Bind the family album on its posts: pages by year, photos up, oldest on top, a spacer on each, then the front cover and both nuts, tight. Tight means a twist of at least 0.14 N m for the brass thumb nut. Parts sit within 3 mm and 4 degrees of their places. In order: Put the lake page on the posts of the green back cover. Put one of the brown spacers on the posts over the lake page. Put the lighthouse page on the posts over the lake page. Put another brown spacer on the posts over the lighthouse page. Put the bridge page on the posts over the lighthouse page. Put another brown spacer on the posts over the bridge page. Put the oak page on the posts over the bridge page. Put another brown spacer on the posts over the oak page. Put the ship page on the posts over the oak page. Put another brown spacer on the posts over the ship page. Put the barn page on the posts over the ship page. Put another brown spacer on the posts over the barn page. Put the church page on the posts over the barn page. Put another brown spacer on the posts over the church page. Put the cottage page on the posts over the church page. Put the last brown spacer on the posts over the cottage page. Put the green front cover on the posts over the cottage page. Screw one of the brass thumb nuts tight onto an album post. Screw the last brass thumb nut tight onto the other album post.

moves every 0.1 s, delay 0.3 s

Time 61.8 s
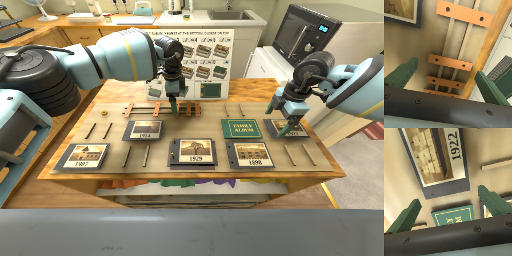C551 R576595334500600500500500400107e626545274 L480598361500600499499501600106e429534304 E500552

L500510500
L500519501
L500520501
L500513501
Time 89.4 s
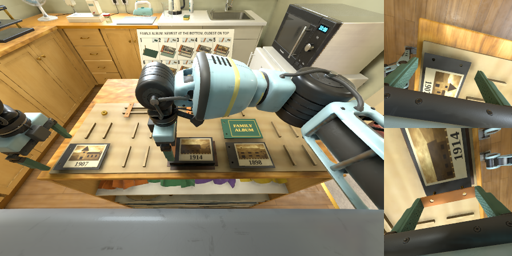C551 R480591306500600500500500400096e558543305 L386598302500600500500500600106e352541232 E500552

hold
R500507500 L501510500
R501512500 L501518499
R501514500 L501519499
R500510500 L500513500
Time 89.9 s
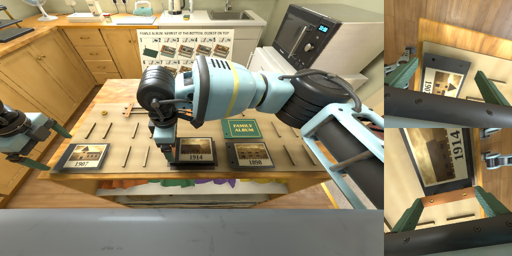C551 R480593306500600500500500400096e558544305 L387599302500600500500500600106e352541233 E500552

R500506500 L500508500
R500503500
hold
hold
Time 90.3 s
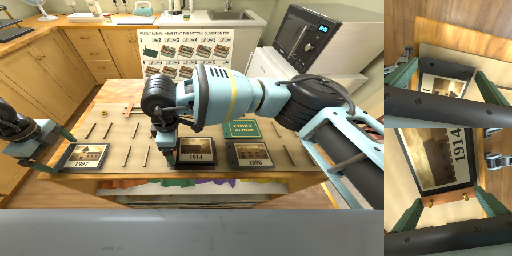C551 R480597306500600500500500400096e558546305 L387605301500600500500500600106e353542233 E500552

R500500500500500500514 L500500500500500500488
R500500500500500500511
hold
hold
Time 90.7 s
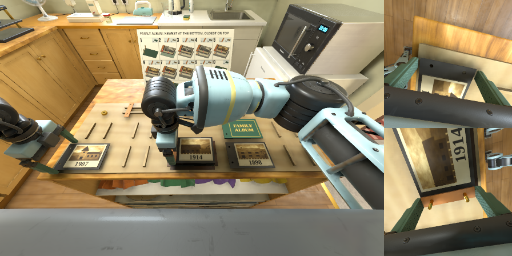C551 R480598306500600500500500400096e558547305 L387606301500600500500500600106e353542233 E500552

hold
L500500500500500500494
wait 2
R501491500 L502490500
R504482500 L506481500
R512482500 L516479501
R522487499 L527483501
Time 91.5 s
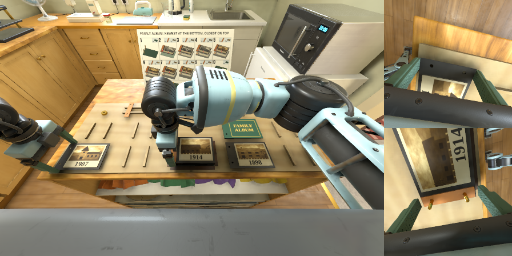C551 R480596306500600500500500400107e558546305 L387604301500600500500500600099e353541233 E500552

R534493499e514497500 L540486502e505487523
R543497499e542499497 L549489502500500500500
R549499498e550500493 L553489502
R551499498e551500489 L555490502
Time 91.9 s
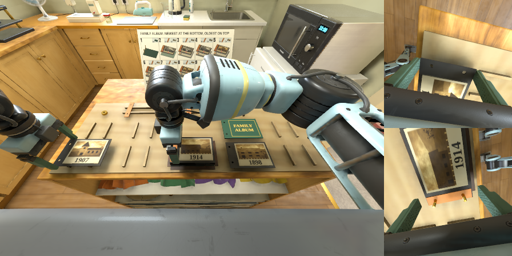C551 R487590306500600500500500400107e567543305 L395597302500600500500500600099e354538239 E500552

R551501497 L555491502
R551501498499500499500 L554492502
R550499498 L554493502
R550499498499500500500 L554495502
